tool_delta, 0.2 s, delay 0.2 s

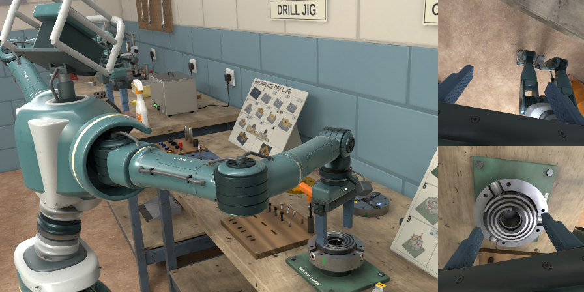R 222 522 946, 0 100 1, -74 1 -67, 89. L -351 316 1492, 0 100 0, 56 0 -83, 110. Base. Camera 628, -2 31 95, 100 7 0

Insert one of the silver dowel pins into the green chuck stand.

R462478460504492565442 L500500500 B500500500
